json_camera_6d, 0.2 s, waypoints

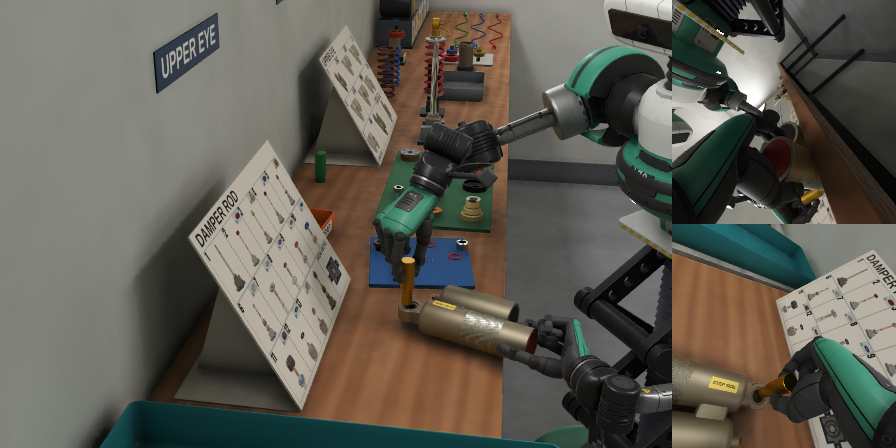R 115 80 1484, 0 92 40, -74 27 -62, 10, tips 15 29 124, 16 62 125, 7 45 62, -10 42 56, -22 42 51. L 282 181 1425, -83 -26 50, -56 29 -78, 49, tips 16 -11 124, 23 -76 125, 6 -74 125, -10 -43 56, -22 -42 51. Base. Camera 767, 0 -92 -40
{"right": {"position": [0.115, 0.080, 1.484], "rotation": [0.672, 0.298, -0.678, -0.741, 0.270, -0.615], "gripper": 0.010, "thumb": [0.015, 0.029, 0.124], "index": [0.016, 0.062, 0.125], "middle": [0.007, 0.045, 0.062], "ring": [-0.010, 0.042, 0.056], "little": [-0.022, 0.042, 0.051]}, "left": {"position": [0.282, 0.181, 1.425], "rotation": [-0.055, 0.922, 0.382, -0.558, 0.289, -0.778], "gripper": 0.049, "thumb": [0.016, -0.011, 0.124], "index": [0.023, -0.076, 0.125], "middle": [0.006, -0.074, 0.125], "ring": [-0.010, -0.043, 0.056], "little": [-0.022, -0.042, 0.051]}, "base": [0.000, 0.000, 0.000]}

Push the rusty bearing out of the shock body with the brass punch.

{"right": {"position": [0.120, 0.085, 1.485], "rotation": [0.672, 0.298, -0.678, -0.741, 0.273, -0.614], "gripper": 0.000, "thumb": [0.017, 0.046, 0.119], "index": [0.018, 0.045, 0.119], "middle": [0.007, 0.045, 0.062], "ring": [-0.011, 0.042, 0.056], "little": [-0.022, 0.042, 0.051]}, "left": {"position": [0.283, 0.183, 1.427], "rotation": [-0.045, 0.924, 0.379, -0.562, 0.290, -0.774], "gripper": 0.033, "thumb": [0.018, -0.055, 0.111], "index": [0.021, -0.053, 0.119], "middle": [0.006, -0.058, 0.120], "ring": [-0.010, -0.043, 0.056], "little": [-0.021, -0.041, 0.052]}, "base": [0.000, 0.000, 0.000]}
